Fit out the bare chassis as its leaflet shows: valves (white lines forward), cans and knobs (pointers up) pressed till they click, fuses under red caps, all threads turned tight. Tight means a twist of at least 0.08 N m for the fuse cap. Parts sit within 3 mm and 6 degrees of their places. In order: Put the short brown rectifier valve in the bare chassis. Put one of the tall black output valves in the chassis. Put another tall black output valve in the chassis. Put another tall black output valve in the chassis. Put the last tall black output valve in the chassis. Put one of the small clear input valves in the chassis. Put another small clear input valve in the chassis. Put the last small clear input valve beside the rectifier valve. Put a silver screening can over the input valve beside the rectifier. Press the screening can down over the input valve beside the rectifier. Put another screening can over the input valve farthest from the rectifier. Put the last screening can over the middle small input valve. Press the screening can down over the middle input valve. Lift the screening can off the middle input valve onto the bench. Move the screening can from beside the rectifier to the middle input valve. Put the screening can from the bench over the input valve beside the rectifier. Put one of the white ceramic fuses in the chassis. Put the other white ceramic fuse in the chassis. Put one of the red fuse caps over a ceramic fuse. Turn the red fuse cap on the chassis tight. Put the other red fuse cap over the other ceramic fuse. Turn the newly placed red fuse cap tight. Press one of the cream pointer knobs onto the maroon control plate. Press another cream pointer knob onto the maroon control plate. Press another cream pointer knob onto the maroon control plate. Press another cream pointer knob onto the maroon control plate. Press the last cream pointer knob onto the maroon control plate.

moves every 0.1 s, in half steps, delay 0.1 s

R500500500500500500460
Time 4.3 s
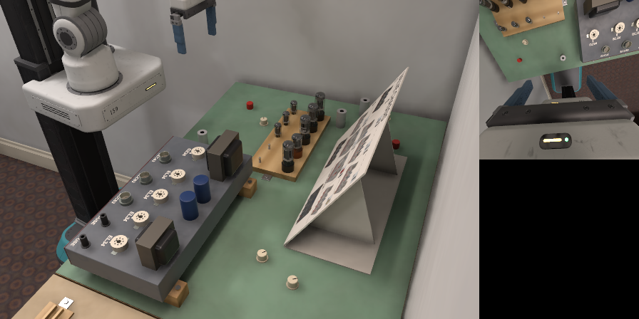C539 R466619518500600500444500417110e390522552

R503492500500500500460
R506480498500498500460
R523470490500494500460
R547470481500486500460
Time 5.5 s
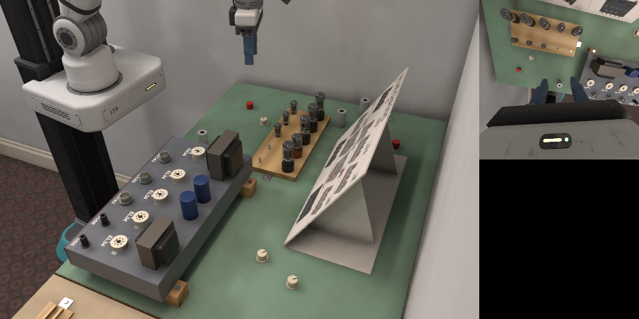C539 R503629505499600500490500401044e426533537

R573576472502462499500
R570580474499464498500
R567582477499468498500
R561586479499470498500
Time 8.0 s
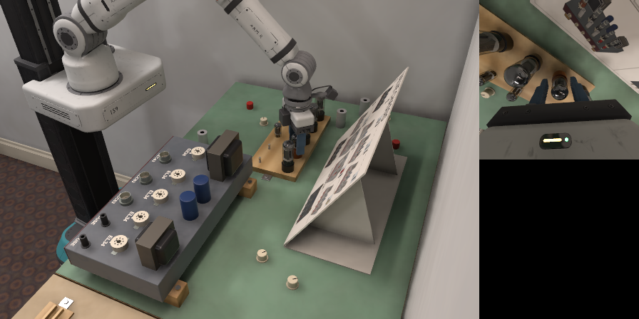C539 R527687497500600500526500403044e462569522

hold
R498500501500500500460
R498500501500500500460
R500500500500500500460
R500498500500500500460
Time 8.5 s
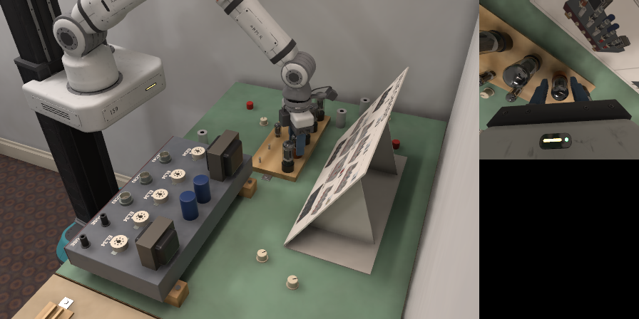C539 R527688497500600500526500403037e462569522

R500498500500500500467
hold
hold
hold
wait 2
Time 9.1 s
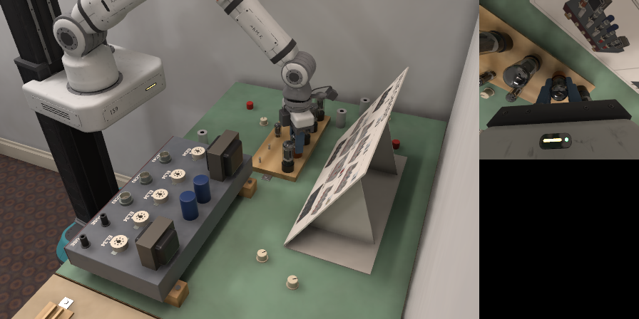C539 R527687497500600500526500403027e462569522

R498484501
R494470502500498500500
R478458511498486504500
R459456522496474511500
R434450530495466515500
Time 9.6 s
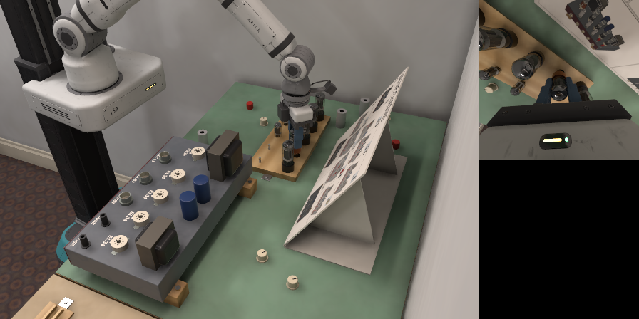C539 R524681498498600499532500405027e458563525

R413446530494466518500
R401440514499484517500
R398440495502512511500
R401440480505542506500
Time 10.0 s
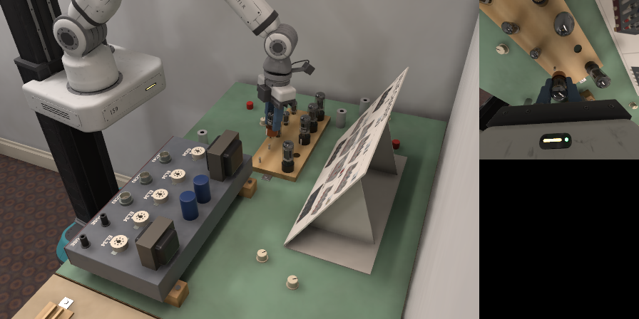C539 R506670503488599496547502412027e447549529

R403440473506562500500
R401440474504558499500
R400442475501546502500
R403444467498540501500
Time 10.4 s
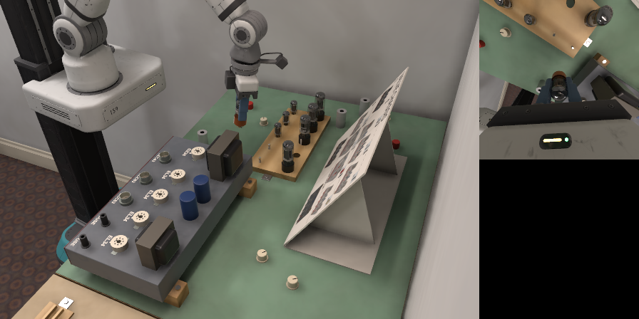C539 R486658498488599504511505401027e430537528

R409448452496544498500
R422464433493552492500
R437480423491558489500
R459502430490550488500
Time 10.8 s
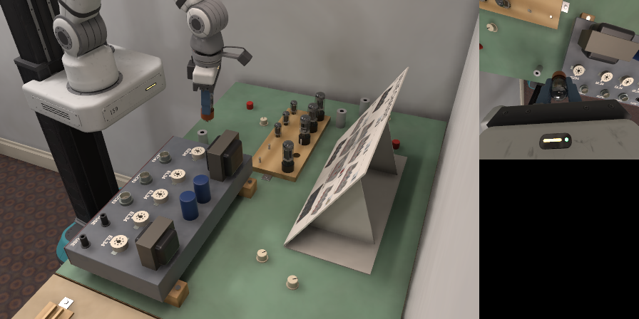C539 R468649487493600504477503403027e415531527

R477518446491534489500
R491524471494516492500
R499522490497506497500
R500514500
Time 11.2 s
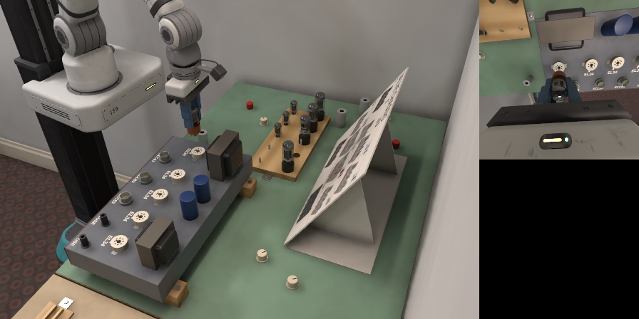C539 R463652477500600500457500410027e414532524

hold
hold
R500498500
hold
hold
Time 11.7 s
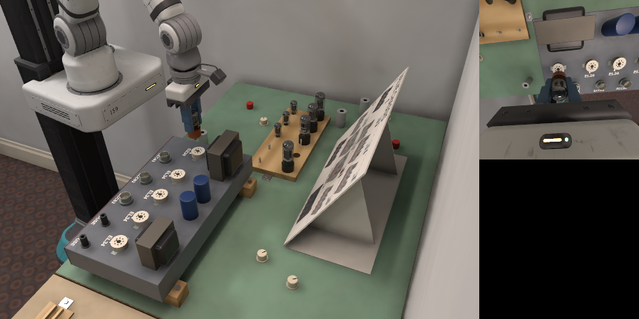C539 R463653477500600500456500410027e414532524

hold
R501514502
R504528502
R504536502
R503534500
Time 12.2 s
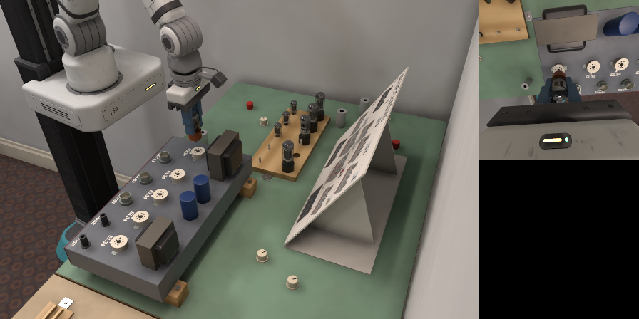C539 R464657477500600500456500410027e417534522

R498528501
R500520500
R500516500
R500516500
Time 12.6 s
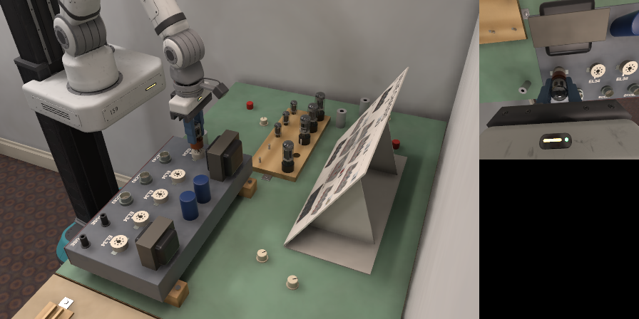C539 R464663477500600500456500410027e419536519

R500516500
R500516500
R500518500
R498522501
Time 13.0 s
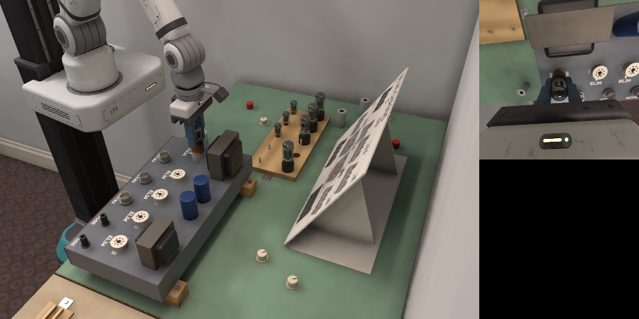C539 R464665477500600500456500410027e420536518

R498526501
R498526501
hold
hold
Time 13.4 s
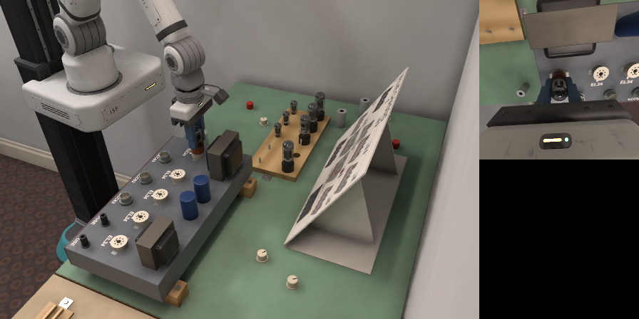C539 R464666477500600500456500410027e421537518

R498512501
R498504501
R498498501
R498496501
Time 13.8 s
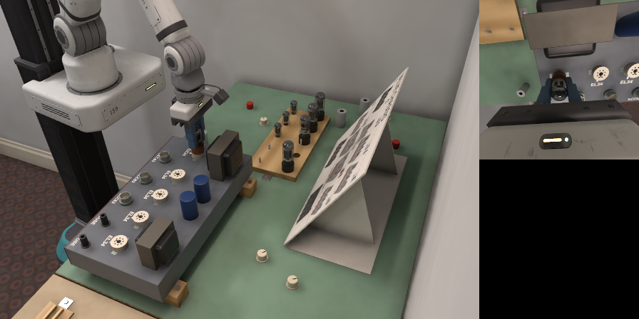C539 R464666477500600500456500410027e421537518

hold
hold
R498496501500500500513
hold
hold
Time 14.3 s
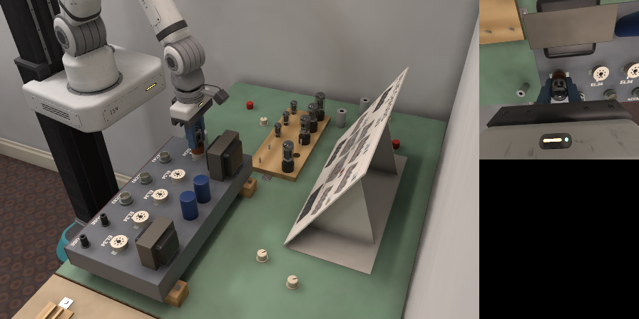C539 R464666478500600500456500410034e420536518

hold
R502500499
hold
hold
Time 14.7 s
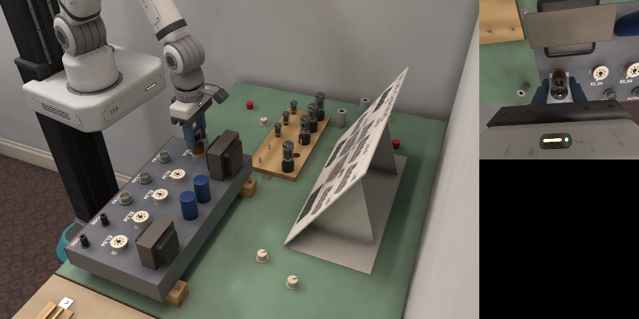C539 R464665477500600500456500410040e420536518

hold
R500484500
R500464500
R500436500
R503418500500500500504
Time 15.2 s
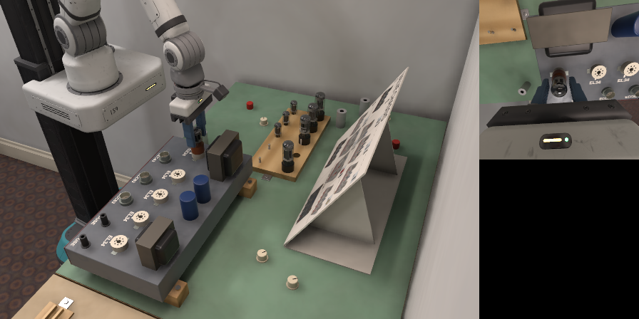C539 R464660477500600500456500410040e417534522

R520420502500504500500
R544434505500510500500
R576458506500516500500
R602478508500522500500
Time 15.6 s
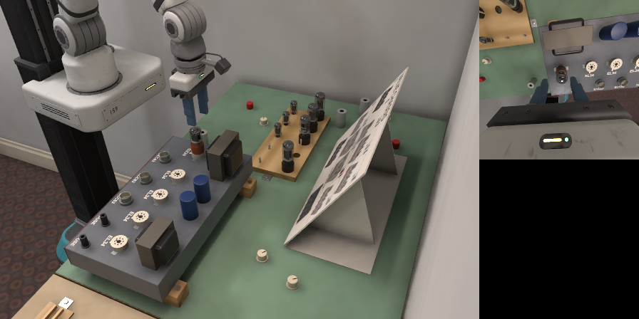C539 R470645478500600500452500412044e416532526

R616500509501526502500
R618514509502526499500
R616526509502528499500
R611534510499528498500
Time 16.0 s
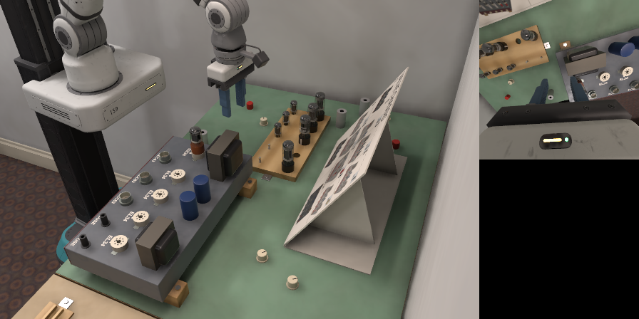C539 R494645480500600500437500422044e431540523

R607546508499526498500
R600556509500522497500
R576566506502516499500
R551568504502510499500
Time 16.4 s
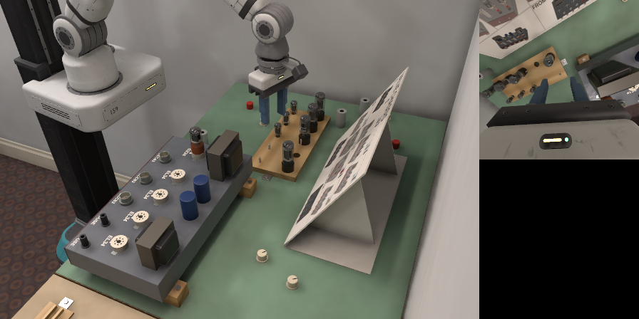C539 R516655482500600500424500435044e447553520

R525552502
R507532499499502498500
hold
R497504500
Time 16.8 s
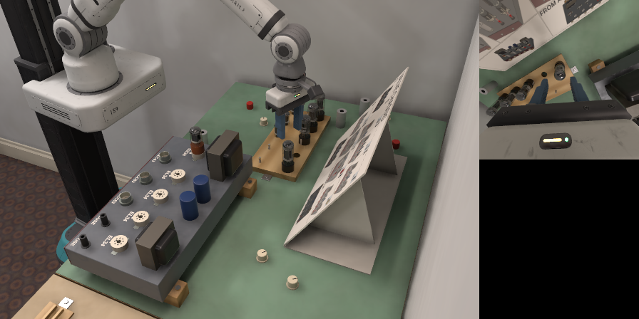C539 R521665482500600500422500438044e451558518

R500500500
hold
hold
R500516500500498500500
R497534500
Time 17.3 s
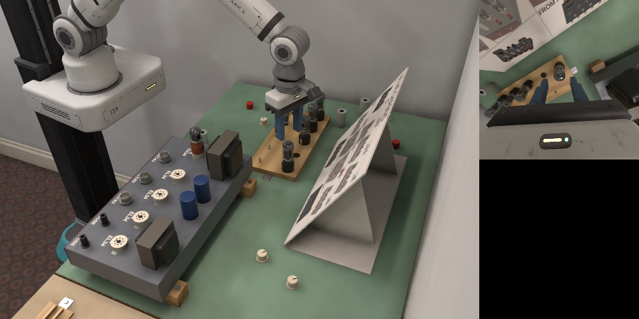C539 R521665482500600500422500437044e451559518

R497556500500498500500
R498568501
R498574501
R498570501
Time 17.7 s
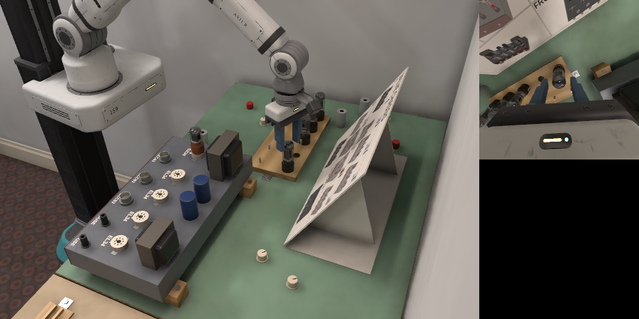C539 R520677482500600500423500436044e455565516

R500552500
R500532500
R500514500
hold
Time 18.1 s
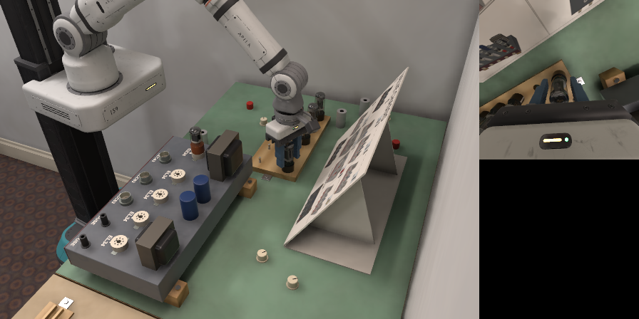C539 R521687482500600500423500436044e458569514

hold
R500498500500500500460
R500498500500500500460
R500500500500500500460
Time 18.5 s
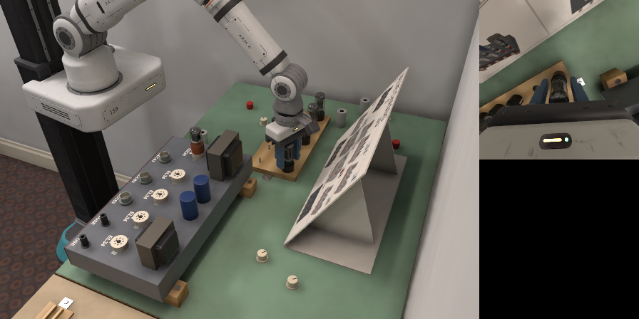C539 R521687482500600500423500436036e458569514

R498500501
hold
hold
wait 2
R500484500
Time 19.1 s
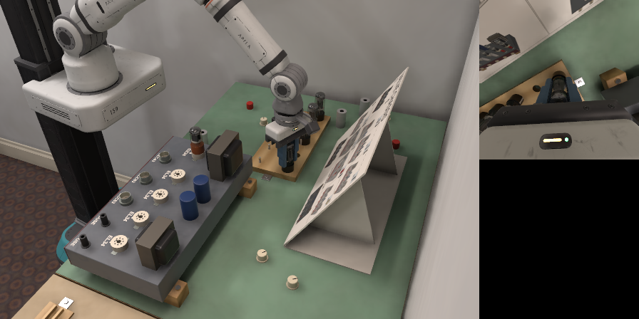C539 R520687482500600500423500436027e458569515

R499464498
R499432493500498500500
R498408486500496500500
R495394473500494500500
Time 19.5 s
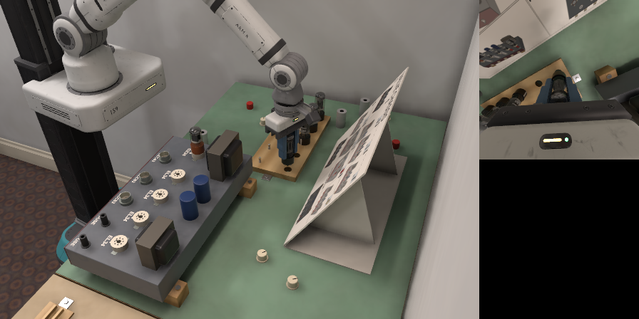C539 R520675481500600500424500435027e454563516

R486394459500492500500
R476400447500492500500
R464410439500490500500
R453418432500490500500
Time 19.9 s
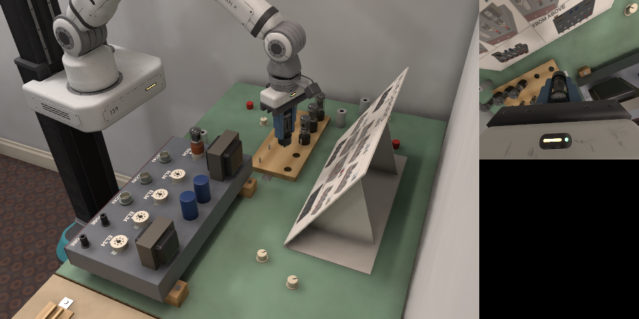C539 R516654470501600500428501431027e445555514

R445428429500490500500
R436438426500488500500
R429446424498488501500
R422456424498488501500
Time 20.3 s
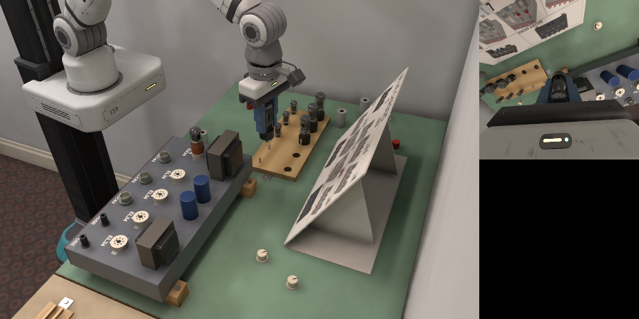C539 R503640455501600500434501425027e435550510

R418464428500488500500
R413470429500488500500
R410476429498488501500
R408482429500488503500
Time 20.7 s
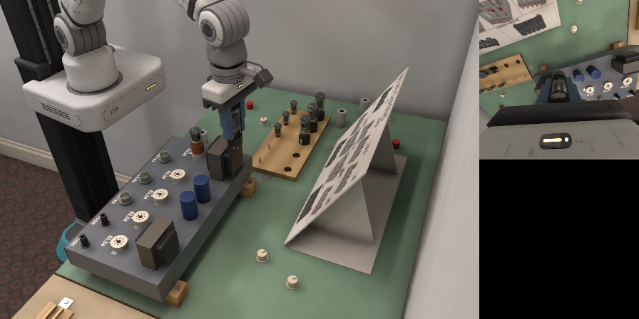C539 R485634440501600500441501419027e426546505

R407488432500488500500
R406494433500490500500
R403500436498490501500
R401506437498490501500
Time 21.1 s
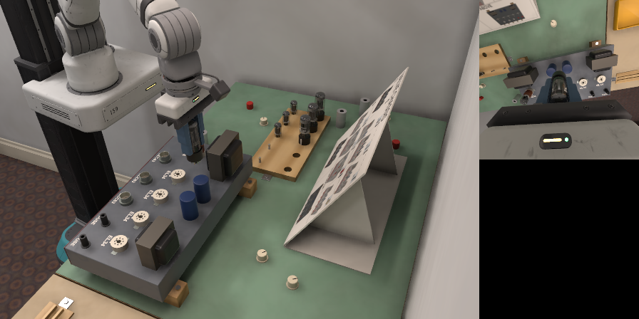C539 R465633426501600500447501415027e417546499

R401512440500490500500
R402518441500490500500
R404526443498490501500
R406538446498492501500
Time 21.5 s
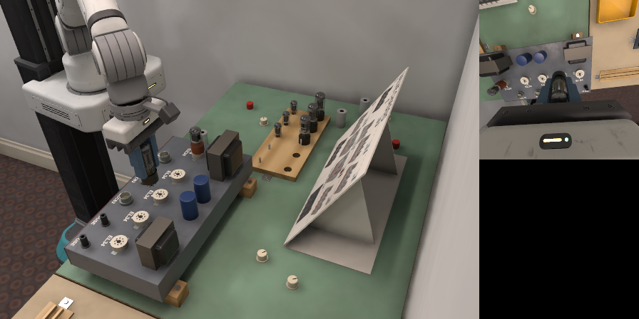C539 R445636413501600500454501411027e409548493

R412550452500494500500
R433560465
R459562480
R484548493
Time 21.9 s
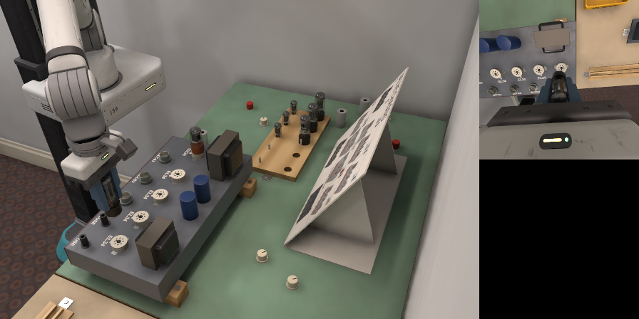C539 R430648405501600501456501410027e404553486

R496530498
R500512500498500501500
hold
hold
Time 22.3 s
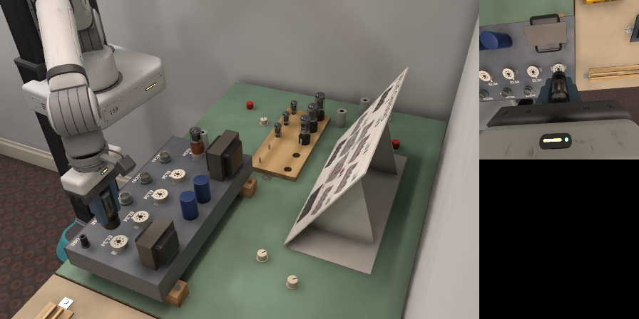C539 R430652405500600500457500410027e404554484

hold
hold
R501516502
R501532502
R501542502
